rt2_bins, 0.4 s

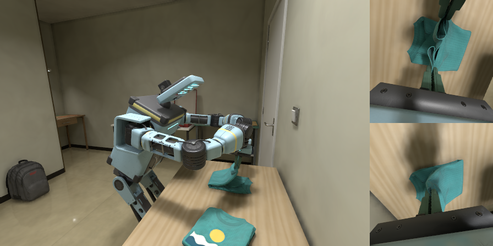R 552 -65 930, -10 14 -98, -99 5 11, 3. L 557 59 925, -11 -15 -98, -99 4 10, 3. Base. Camera 559 -966 1346, -30 93 -20, 95 31 -2

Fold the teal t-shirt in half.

0 149 128 98 128 139 128 254 148 128 97 127 138 128 255 128 128 128
